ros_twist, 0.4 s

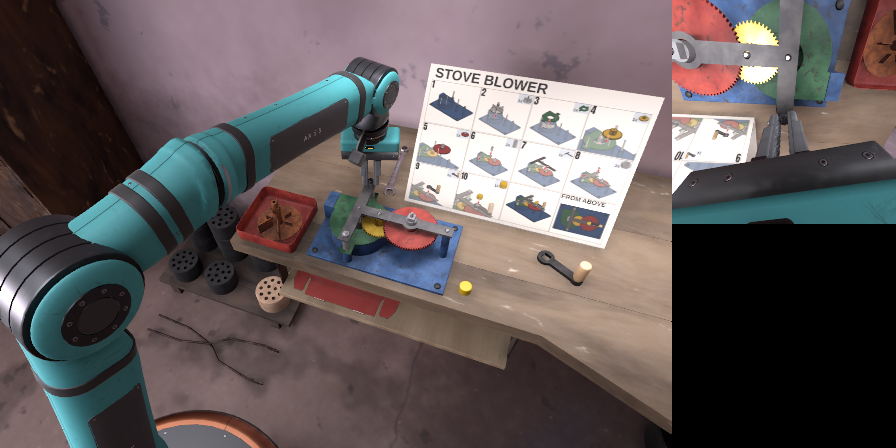R 773 21 904, 0 0 -100, -54 84 0, 12. Camera 235 -382 1583, 45 44 -77, 63 -78 -7

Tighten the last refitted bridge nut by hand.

twist: {linear: {x: -0.001, y: 0.000, z: 0.000}, angular: {x: -0.01, y: -0.01, z: -2.02}}
gripper: {position: 0.000}
